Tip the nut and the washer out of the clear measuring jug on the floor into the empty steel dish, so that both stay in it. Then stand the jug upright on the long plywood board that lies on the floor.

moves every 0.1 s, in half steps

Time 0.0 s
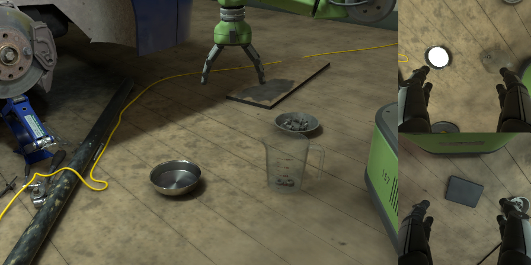C528 R661594533500600500400500509126t518426647i518574647m482574647r482426647e697541465 L515592499500600500600500492126t518574647i518426647m482426647r482574647e585539469

L500498500
Lt500502499i500498499m500498499r500502499
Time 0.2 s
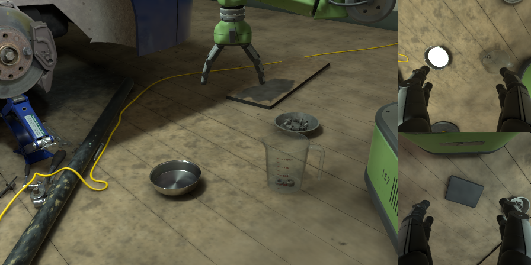C528 R661594533500600500400500509126t518426647i518574647m482574647r482426647e697541466 L515592500500600500600500492126t518574647i518426647m482426647r482574647e585539469

R502498499 Lt500510495i500490495m500490495r500510495
R502498499 Lt500519488i500480489m500480489r500520489
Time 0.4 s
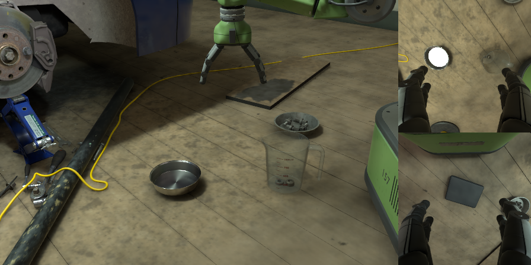C528 R661594533500600500400500509126t518426647i518574647m482574647r482426647e697541466 L515592500500600500600500492126t518581643i518420644m482420644r482580644e585539469

L502498499t500522484i500476485m500476485r500524485
Lt500517486i500482487m500482487r500518487
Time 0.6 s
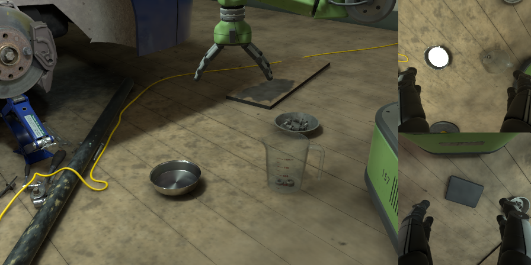C528 R661594533500600500400500509126t518426647i518574647m482574647r482426647e697541466 L515592500500600500600500492126t518596632i518404634m482404634r482596634e585539469

hold
Lt500503497
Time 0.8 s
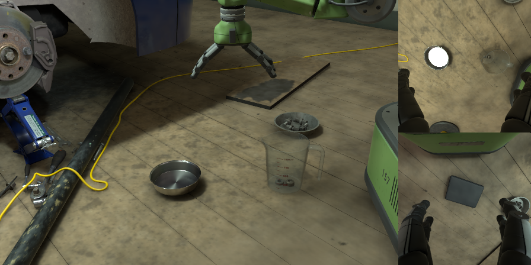C528 R661594533500600500400500509126t518426647i518574647m482574647r482426647e697541466 L515592500500600500600500492126t518601628i518399630m482399630r482601630e585539469

Li500498498m500498498r500502498
Lt500499500i500500499m500500499r500500499
R498490504501500502500 L500506497503508495500t500494505i500507504m500507504r500493504
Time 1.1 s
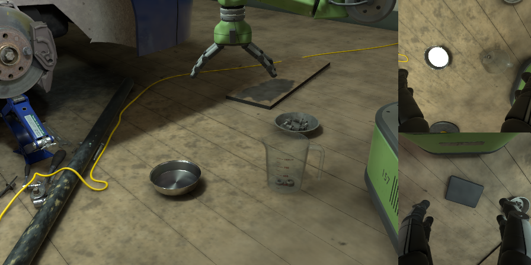C528 R661594533500600500400500509126t518426647i518574647m482574647r482426647e697541466 L515592500500600500600500492126t518601627i518399629m482399629r482601629e585539469

R495476510504500502500 L500520494510520487500t500488509i500512507m500512507r500488507
R488452520508500504500 L502536490519534476500t500489509i500506503m500506503r500494503
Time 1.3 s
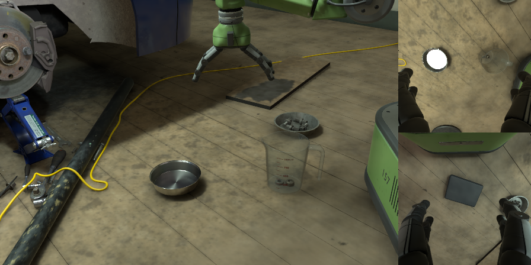C528 R660592534499600501400499509126t518426647i518574647m482574647r482426647e697541466 L515594499505600502599495485126t518595632i518406633m482406633r482594633e583539469

R483428533511500507500 L506550485528548468500t500495504i500505503m500505503r500495503
R478406542515500508500 L514552480536556465500t500501500i500501501m500501501r500499501
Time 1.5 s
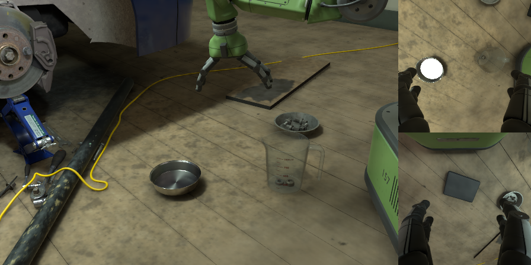C528 R658584537497600505400497509126t518426647i518574647m482574647r482426647e696539468 L516599498518598510593486467126t518589637i518409635m482409635r482591635e578538469

R476392546518500509500 L522544476538556465500t500492504i500516508m500516508r500484508
R473382546519500510500 L532532473541554468500t500498502i500502502m500502502r500498502
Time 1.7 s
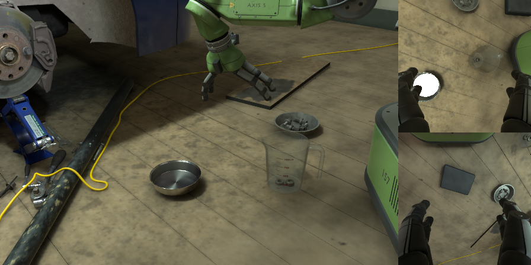C528 R656573542494599512401493508126t518426647i518574647m482574647r482426647e694537471 L519605496534592518582480446126t518588637i518413638m482413638r482587638e572536468

R477380543517500511500 L542522472542552469500t500491505i500512506m500512506r500488506
R480384538516500510500 L554510470543550474500t500503499i500495498m500495498r500505498
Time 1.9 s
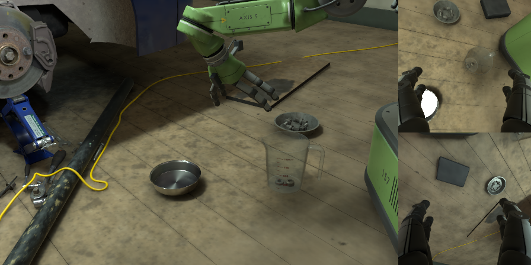C528 R653563546491598517401489508126t518426647i518574647m482574647r482426647e692534476 L522607494545586523571481433126t518586639i518416640m482416640r482584640e567534466

R482394534515500508500 L561496470545548475500t500503498
R485416526512500505500 L561488470542542478500
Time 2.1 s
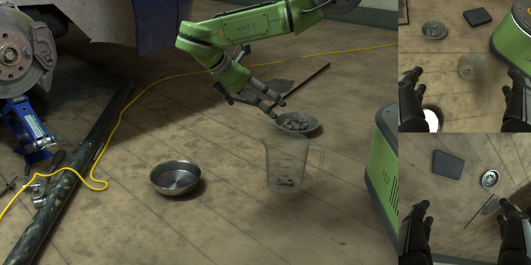C528 R651549551487596524401485507126t518426647i518574647m482574647r482426647e689531480 L530607490560575528552489415126t518587639i518415639m482415639r482585639e565533465

R493442516508500504500 L550486476533532483500
R496466508505500503500e497482505 L534488484519520489500
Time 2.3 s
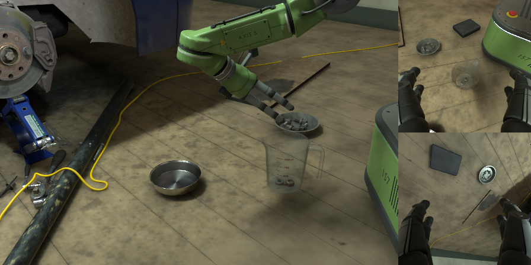C528 R650543553486595526402484507126t518426647i518574647m482574647r482426647e688528482 L535606488567568529543496410126t518588638i518413638m482413638r482587638e564533464

R500486503e500490500
Re500496497 L503496497502502499500
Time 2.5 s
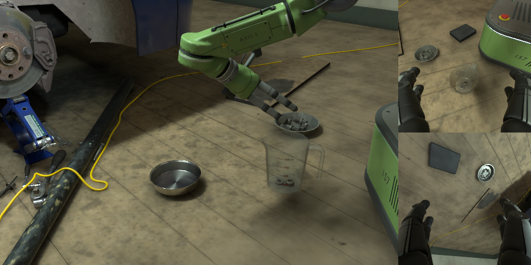C528 R649540554485595528402482506126t518426647i518574647m482574647r482426647e688527482 L538604487571564529537500407126t518588638i518412638m482412638r482588638e563531463

hold
hold
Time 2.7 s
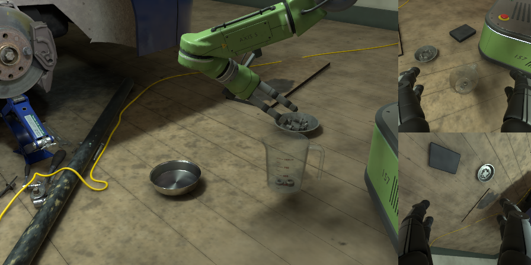C528 R649540554485595528402482506126t518426647i518574647m482574647r482426647e688526482 L538605486571564529537500407126t518588638i518412638m482412638r482588638e563531463

hold
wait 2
R502498499 L503496500
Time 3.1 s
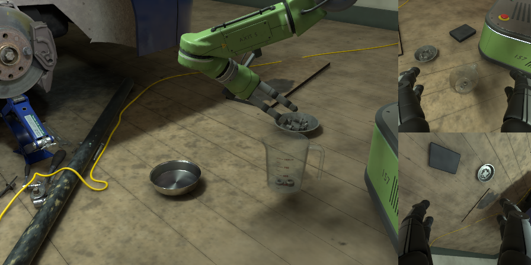C528 R649540554485595528402482506126t518426647i518574647m482574647r482426647e688527482 L538605486571564529537500407126t518588638i518412638m482412638r482588638e563531463

hold
hold
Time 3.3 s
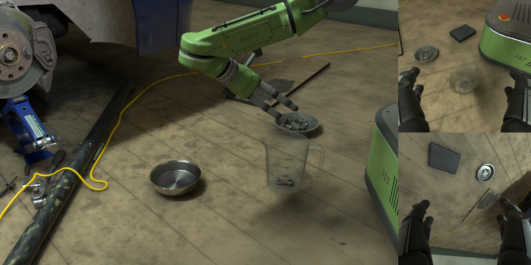C528 R649540554485595528402482506126t518426647i518574647m482574647r482426647e688526482 L538604487571564529537500407126t518588638i518412638m482412638r482588638e563531463

hold
R502500499e500500500 Le500506500
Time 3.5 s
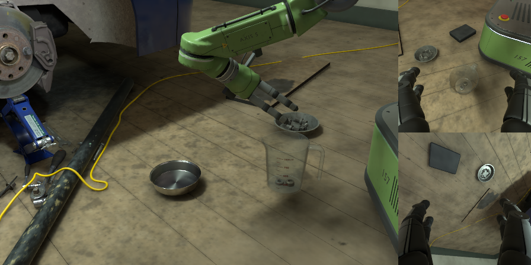C528 R649540554485595528402482506126t518426647i518574647m482574647r482426647e688526482 L538604487571564529537500407126t518588638i518412638m482412638r482588638e563531463

R502508499e500508500 L502508499e502516499
R502524499e500524500 L502524499e500528500
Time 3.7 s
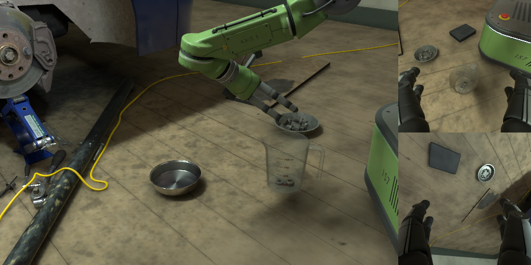C528 R649541554485595528402482506126t518426647i518574647m482574647r482426647e688527482 L538605486571564529537500407126t518588638i518412638m482412638r482588638e564533463

R502538499e500538500 L500538500e496534501
R502546499e500544497 L500546500e493538501
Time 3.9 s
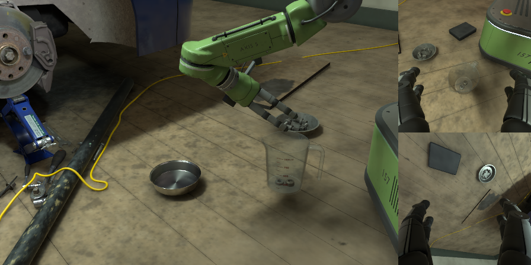C528 R650546554485595528402482506126t518426647i518574647m482574647r482426647e688531482 L538611487571564529537500407126t518588638i518412638m482412638r482588638e564537463

R502546499e499544498 L500546500e494540500
R500544497e500544500 L500544500e497542500
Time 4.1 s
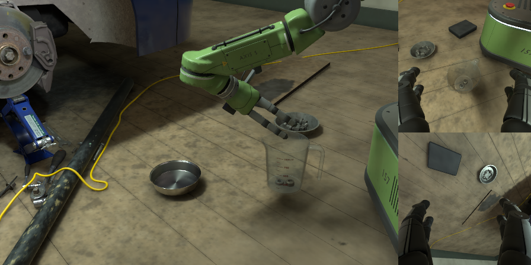C528 R650552554485595528402482506126t518426647i518574647m482574647r482426647e689536481 L538616487571564529537500407126t518588638i518412638m482412638r482588638e563541463

R499542498e498542501 L500542500e500544500
R500542500e498542501 L502542499e500546500
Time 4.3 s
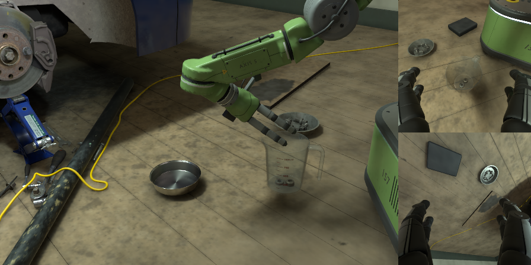C528 R649555554485595528402482506126t518426647i518574647m482574647r482426647e689541481 L538619487571564528537500407126t518588638i518412638m482412638r482588638e563546463

R502542499e498544501 L502542499e500544500
R502540499e498542501 L500538500e500544500
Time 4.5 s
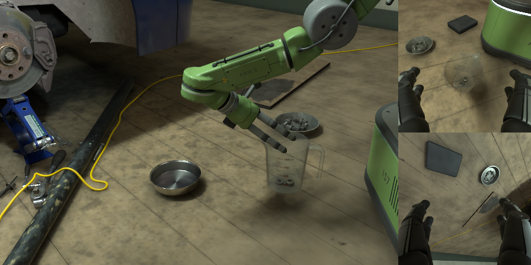C528 R649561554485595528402482506126t518426647i518574647m482574647r482426647e689546481 L538625486571564528537500407126t518588638i518412638m482412638r482588638e563550463

R500528500e498534504 L500528500e504542499
R502512499e498518504 Le504528499
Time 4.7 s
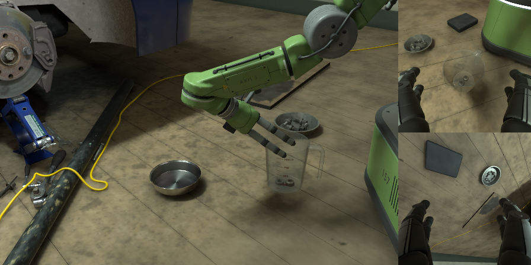C528 R649564554485595528402482506126t518426647i518574647m482574647r482426647e688550482 L538628487571564529537500407126t518588638i518412638m482412638r482588638e563555463

hold
hold
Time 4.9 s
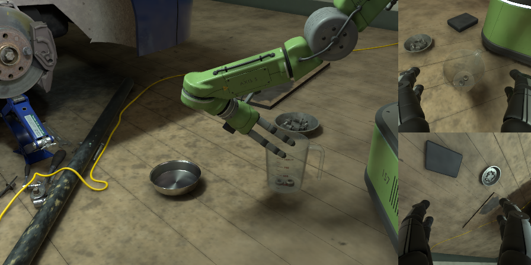C528 R650564554485595528402482506126t518426647i518574647m482574647r482426647e688550482 L538628487571564529537500407126t518588638i518412638m482412638r482588638e564556463

R500500500
R500500500
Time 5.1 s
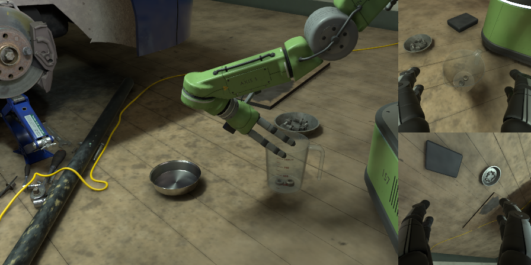C528 R649564554485595528402482506126t518426647i518574647m482574647r482426647e688550482 L538628486571564528537500407126t518588638i518412638m482412638r482588638e564556463

L503500500
L511510504500498500500
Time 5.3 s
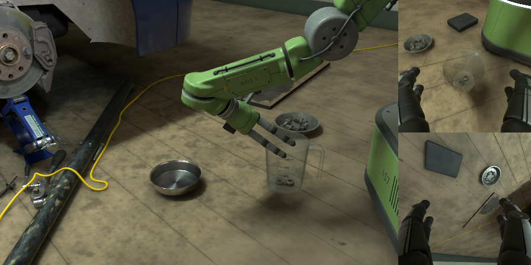C528 R649564554485595528402482506126t518426647i518574647m482574647r482426647e688550482 L539628487571564529537500407126t518588638i518412638m482412638r482588638e564556463

L523524509
L536544514500498500500
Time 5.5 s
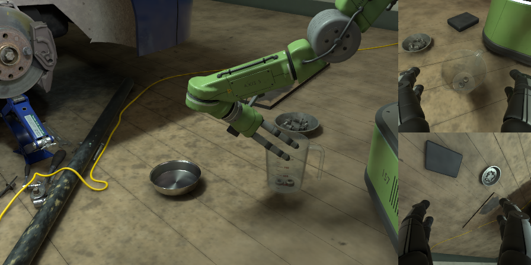C528 R649564554485595528402482506126t518426647i518574647m482574647r482426647e688550482 L542632488571564529538500407126t518588638i518412638m482412638r482588638e566557464

L547558521500496500500t500498502i500503502m500503502r500497502
L545558519t500495504i500506504m500506504r500494504
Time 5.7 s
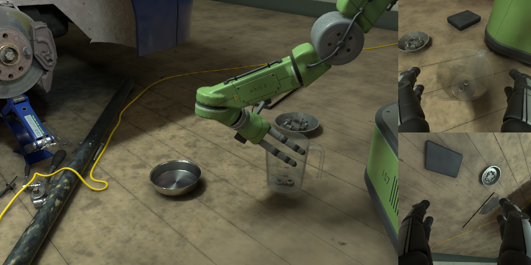C528 R649564554485595528402482506126t518426647i518574647m482574647r482426647e688550482 L545637490571564530539500408126t518588638i518413638m482413638r482587638e568559464

L537550516501496502500t500495504
L526538512t500494503i500505503m500505503r500495503
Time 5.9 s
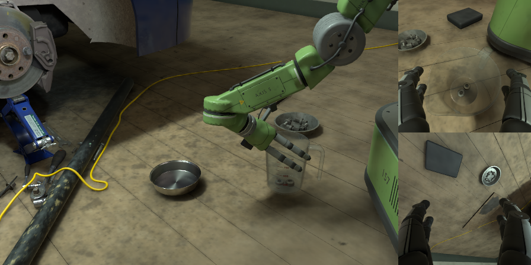C528 R649564554485595528402482506126t518426647i518574647m482574647r482426647e688550482 L550642492571564531540500408126t518584641i518417641m482417641r482583641e569560465

L521526509t500495503i500505503m500505503r500495503
L511514504498498501500t500499500i500503501m500503501r500497501
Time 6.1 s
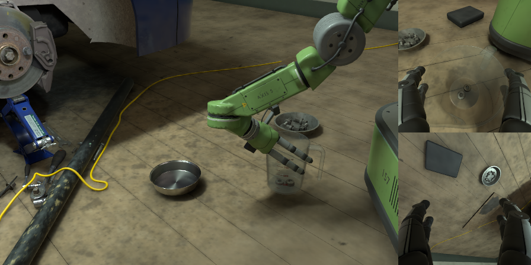C528 R649564554485595528402482506126t518426647i518574647m482574647r482426647e688550482 L552645493570564531540500409126t518580643i518419643m482419643r482581643e569560465

L506506500t500496501i500508503m500508503r500492503
hold
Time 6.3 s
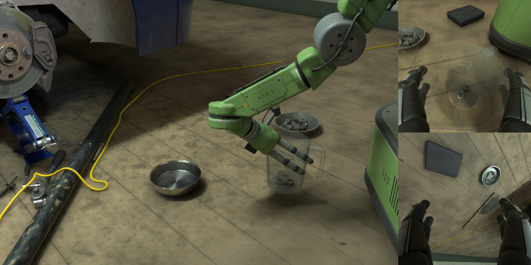C528 R649564554485595528402482506126t518426647i518574647m482574647r482426647e688550482 L552646493570564531541500409126t518578643i518424644m482424644r482576644e569560465

Lt500495503i500506503r500494503
Lt500491504i500509504m500508504r500491504
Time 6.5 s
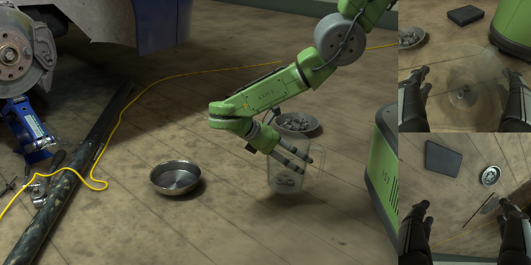C528 R649564554485595528402482506126t518426647i518574647m482574647r482426647e688550482 L552646493570564531541500409126t518577644i518427646m482426645r482572646e569560465

Lt500491504r500491504
Li500508504
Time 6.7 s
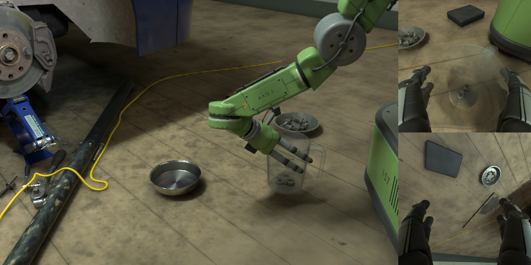C528 R649564554485595528402482506126t518426647i518574647m482574647r482426647e688550482 L552646493570564531541500409126t519574646i518428647m482429647r482566649e569560465

Li500508503
hold
Lt500493503i500511504m500504502r500498501
Lt500492503i500511504m500506502r500496501
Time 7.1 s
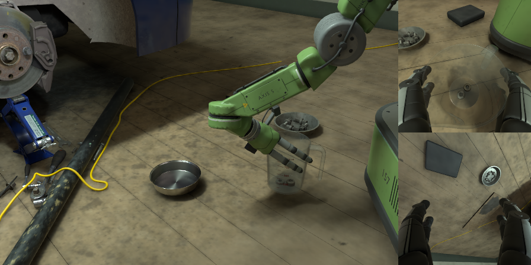C528 R649564554485595528402482506126t518426647i518574647m482574647r482426647e688550482 L552646493570564531541500409126t519574646i518429647m482431648r482563650e569560465

Lt500490504i500513504m500507502r500495501
L503498500t500489504i500514504m500507502r500494501
L503490500502500499500t500488504i500516504m500507502r500492501
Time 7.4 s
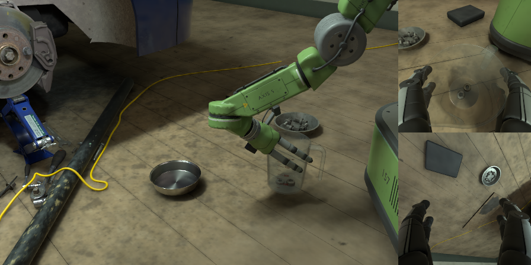C528 R649564554485595528402482506126t518426647i518574647m482574647r482426647e688550482 L552646493570564531541500409126t519574646i518431647m482433648r482562650e570560465

L501476502t500487504i500516504m500507502r500491502
L483456499498500501500t500487504i500516504m500508502r500489502
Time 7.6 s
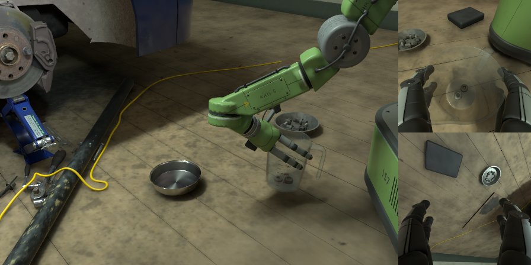C528 R649564554485595528402482506126t518426647i518574647m482574647r482426647e688550482 L552644493570564532541500409120t519570647i518434648m482435649r482560650e572561465

L463440497495500504500t500489503i500515504m500508502r500488502
L431436490492498509500t500488503i500516504m500510502r500487502
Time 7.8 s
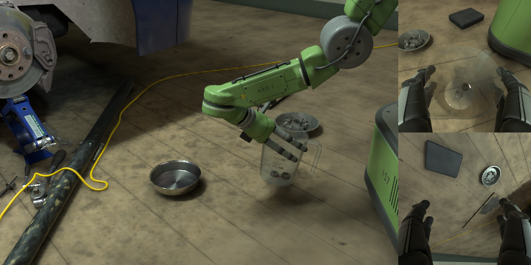C528 R649564554485595528402482506126t518426647i518574647m482574647r482426647e688550482 L547637492569566530541498409116t519568648i518436649m482435649r482559651e573561465

L406438485486496514500t499489503i500516504m500513503r500485502
L391442485481494518500t499488503i500518504m500514503r500483502
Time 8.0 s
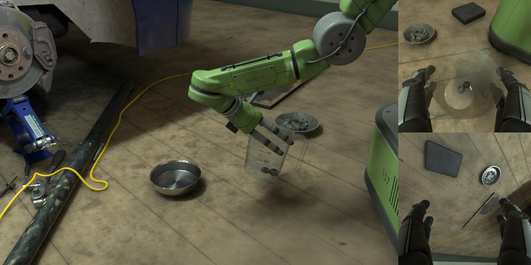C528 R649564554485595528402482506126t518426647i518574647m482574647r482426647e688550482 L536631491564572527543496410116t519568648i518436649m482435649r482558651e569559465

L389446484480494520500t499487503i500520504m500516503r500482502
L389446481480494522500t500485504i500521504m500517504r500480503
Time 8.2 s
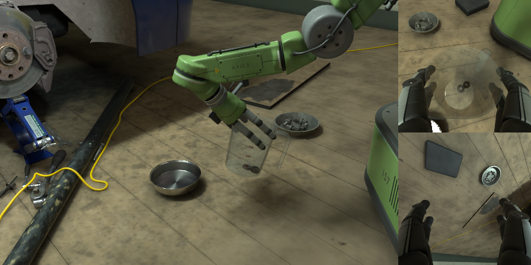C528 R649564554485595528402482506126t518426647i518574647m482574647r482426647e688550482 L524625489558579523546492411116t518568648i518436649m482435649r482558651e563556465

L389446481478494524500t500484504i500523504m500519504r500478502
L392448481476492528500t500483504i500525504m500520504r500477502
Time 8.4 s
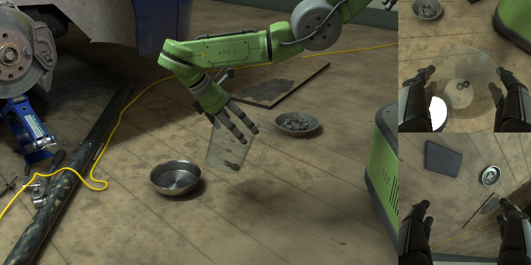C528 R649564554485595528402482506126t518426647i518574647m482574647r482426647e688550482 L515622487552583519548490413116t519568648i518436649m482435649r482558651e557551466

L392448481476494531500t500482504i500527504m500522504r500475502
L392448481475494532500t500481504i500528504m500524504r500473502
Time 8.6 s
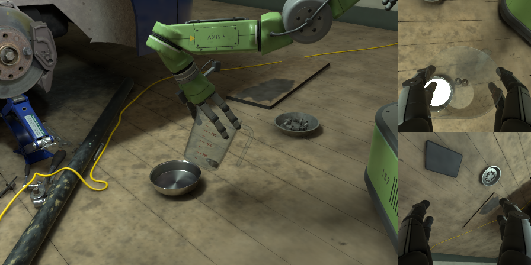C528 R649564554485595528402482506126t518426647i518574647m482574647r482426647e688550482 L500615484540591510552487416115t519568648i518437649m482435649r482558651e552547467

L389448481474496535500t500480504i500530504m500525503r500471501
L391450482473498539500t500479504i500531504m500527503r500469501
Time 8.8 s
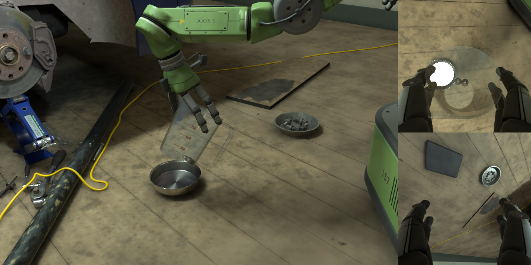C528 R649564554485595528402482506126t518426647i518574647m482574647r482426647e688550482 L491611482531595504555486418115t519568648i518437649m482435650r482558652e547543469

L392454484470500541500t499478504i500533504m500528503r500467501
L399458489465504543500t499477504i500535503m500530503r500465500
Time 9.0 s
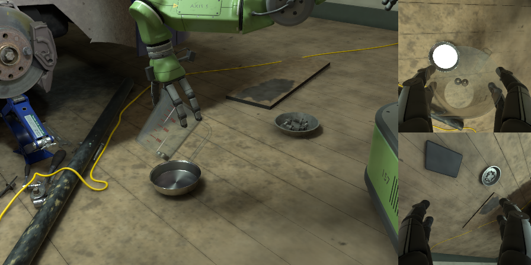C528 R649564554485595528402482506126t518426647i518574647m482574647r482426647e688550482 L476606480514599490558484420114t519567648i518437649m482435649r482557652e543539471

L410466495464506541500
L428476501463508537500
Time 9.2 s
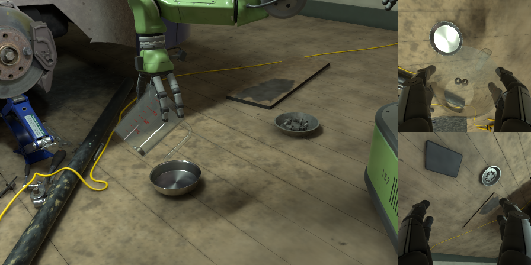C528 R649564554485595528402482506126t518426647i518574647m482574647r482426647e688550482 L466603479500597477558482421114t518567648i518437649m482435649r482557652e541536475

L444486505463510534500
L461490510469510529500
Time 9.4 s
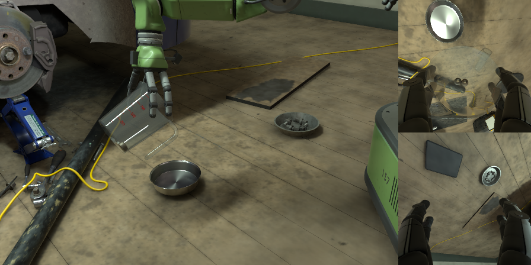C528 R649564554485595528402482506126t518426647i518574647m482574647r482426647e688550482 L461602479491594468558478421114t518567648i518437649m482435650r482557652e541534479

L477492509477508522500
L490494506488506513500m500529503r500464500
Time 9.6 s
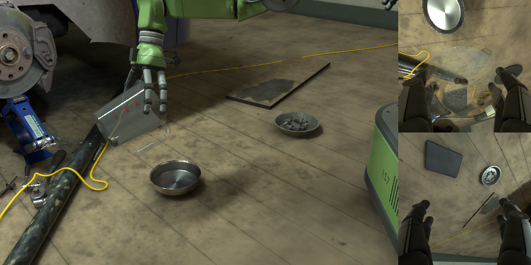C528 R649564554485595528402482506126t518426647i518574647m482574647r482426647e688550482 L458601480483590460557476422114t518567648i518437649m482435649r482557652e542534481

hold
L501498502
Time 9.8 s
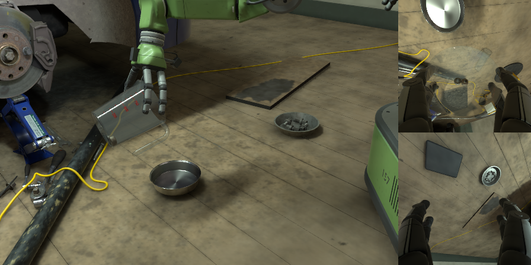C528 R649564554485595528402482506126t518426647i518574647m482574647r482426647e688550482 L457601480481589458557476421114t518567648i518437649m482435649r482557652e542535482

hold
hold
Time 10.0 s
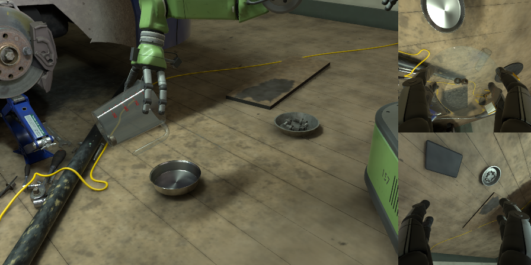C528 R649564554485595528402482506126t518426647i518574647m482574647r482426647e688550482 L457601480481589458557476421114t518567648i518437649m482435649r482557652e542535482

R502504499e498504501 L502504499498500501500m500528503r500463500e498506501
R502516499e498516501 L502514499e498518501
